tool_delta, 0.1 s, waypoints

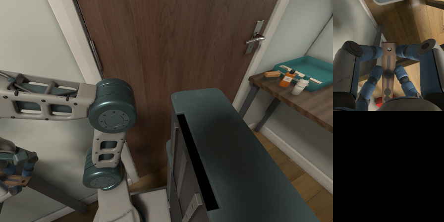R -400 386 138, -12 99 0, -72 -9 -69, 36, tips 0 -27 157, 30 0 156, 0 28 157, -28 0 156. Base. Head -100 45. Camera 463, 0 70 71, 100 0 0

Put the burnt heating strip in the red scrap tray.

R500499499500499500485t500507497i490499496m502487494r511499496 B543500500 E502499
